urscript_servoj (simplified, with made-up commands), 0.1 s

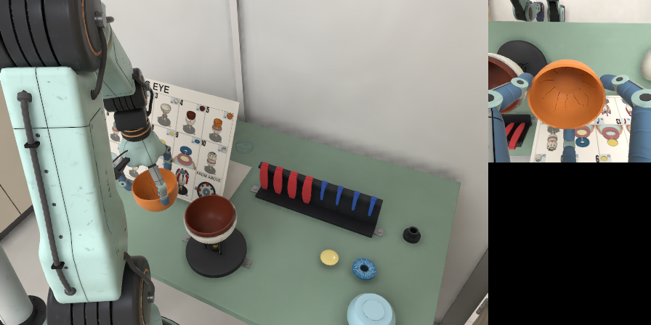R joints -38 4 131 -8 39 -23, 260 205 987, 1 0 -100, 40 92 1, 96, tips 0 -60 147, 47 25 147, -47 26 146. Torso joints 276. Base. Camera -131 -339 1646, 58 42 -70, 54 -84 -6
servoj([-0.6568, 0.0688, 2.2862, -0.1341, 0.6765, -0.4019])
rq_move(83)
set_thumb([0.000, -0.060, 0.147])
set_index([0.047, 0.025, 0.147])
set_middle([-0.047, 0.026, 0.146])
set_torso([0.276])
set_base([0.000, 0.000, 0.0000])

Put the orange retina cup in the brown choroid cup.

servoj([-0.5573, -0.0352, 2.2961, -0.1106, 0.7664, -0.5253])
rq_move(109)
set_thumb([0.000, -0.055, 0.148])
set_index([0.036, 0.020, 0.146])
set_middle([-0.037, 0.021, 0.146])
